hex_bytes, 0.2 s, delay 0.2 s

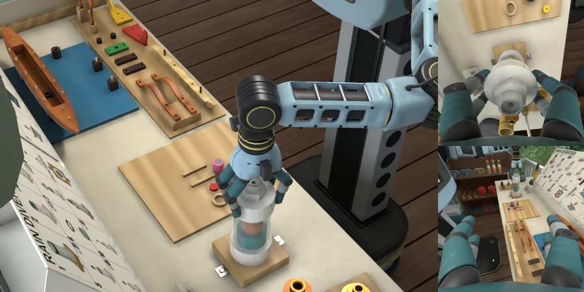R -129 747 1431, 32 41 -85, -94 2 -34, 112, tips 19 -66 131, 19 66 131, -19 66 131, -19 -66 131. L 58 901 789, 0 100 0, 92 0 39, 64, tips 19 40 131, 19 -40 131, -19 -40 131, -19 40 131. Base. Camera 1080, 0 70 71, 100 0 0

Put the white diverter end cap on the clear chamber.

8008008008008008000008008008008008008008008008008008008008008008008007FF7185C18038497FF8007A87FF8007A87FF8008517FF800800800
